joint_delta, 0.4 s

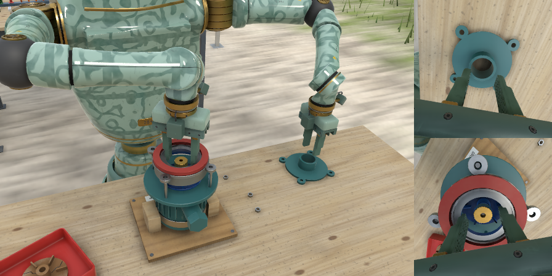R joints 107 12 -97 93 -114 103 -94, 457 -3 203, 0 -1 -100, 62 79 -1, 49. L joints 102 79 -113 112 107 -84 -32, 401 416 79, 1 0 -100, 100 -1 1, 39. Torso joints 310. Base. Camera 1072 -221 720, -74 34 -58, 39 92 4

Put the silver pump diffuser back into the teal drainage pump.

R494499497501496493502511 B500500500
